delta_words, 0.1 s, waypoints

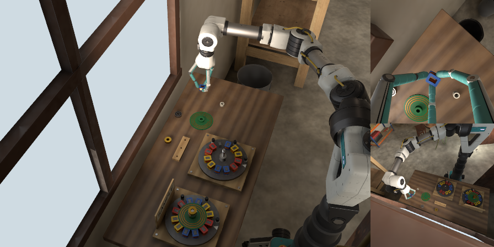R 69 1315 1302, -7 100 3, 98 7 -20, 21, tips 0 -16 199, 15 8 199, -15 9 199. Base. Camera 1386, 0 77 64, 100 0 0

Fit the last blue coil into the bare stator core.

R right 18 up 26 near 78 ccw 29 tipright 2 close 15t500507498i489494496m512495496 B500500500
